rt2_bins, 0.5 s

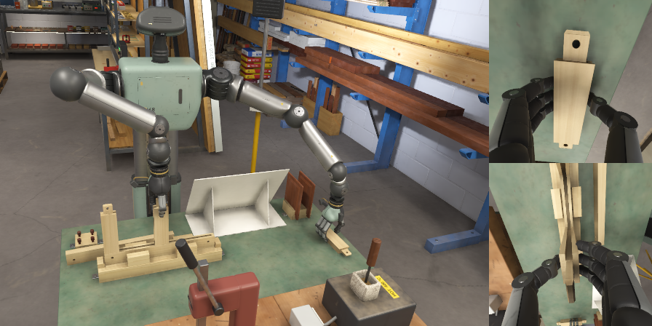R 436 -70 243, -1 1 -100, -100 0 1, 18, tips 0 -19 144, 23 17 146, 0 17 146, -23 17 146. L 458 648 21, 1 -1 -100, -7 100 -1, 43, tips 0 31 144, 23 -30 146, 0 -30 147, -23 -30 147. Base. Camera 1631 -262 1033, -83 34 -44, 35 93 7

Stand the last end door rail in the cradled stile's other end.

0 128 128 130 128 128 128 213 128 111 135 128 138 131 128 138 131 128 140 132 129 127 164 127 127 127 198 128 128 128 128 128 128 128 128 128 128 128 128 128 128 128
